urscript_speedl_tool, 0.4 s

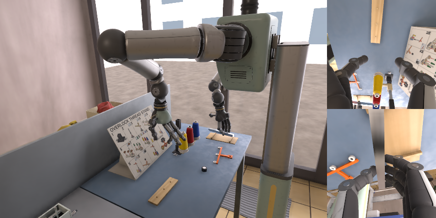R 372 624 1274, 18 97 -18, 71 0 70, 10, tips 0 -16 144, 23 12 147, 0 12 146, -23 11 147. L -28 454 888, 0 100 -1, -86 0 52, 54, tips 0 37 145, 23 -102 129, 0 -35 147, -23 -103 129. Base. Camera 701, -2 33 94, 100 5 0

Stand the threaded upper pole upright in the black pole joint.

speedl(in_tool([-0.041, -0.070, -0.030, 0.19, -0.14, 0.70]), a=5) # right
rq_move(255) # right
set_thumb([0.000, 0.000, 0.000]) # right
set_index([0.000, 0.000, 0.000]) # right
set_middle([0.000, 0.000, 0.000]) # right
set_ring([0.000, 0.000, 0.000]) # right
speedl(in_tool([0.000, 0.000, 0.000, 0.00, 0.00, 0.00]), a=5) # left
rq_move(145) # left
set_thumb([0.000, 0.000, 0.000]) # left
set_index([0.000, 0.000, 0.000]) # left
set_middle([0.000, 0.000, 0.000]) # left
set_ring([0.000, 0.000, 0.000]) # left
set_base([0.000, 0.000, 0.000])
